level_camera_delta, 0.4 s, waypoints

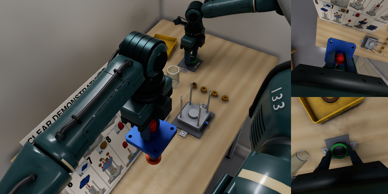R 139 759 856, -1 100 0, 58 1 82, 52. L -22 491 330, 0 100 0, 55 0 83, 27. Base. Camera 794, -5 76 65, 100 6 0

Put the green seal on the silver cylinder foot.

R494399415500500500490 L500499500500500500473
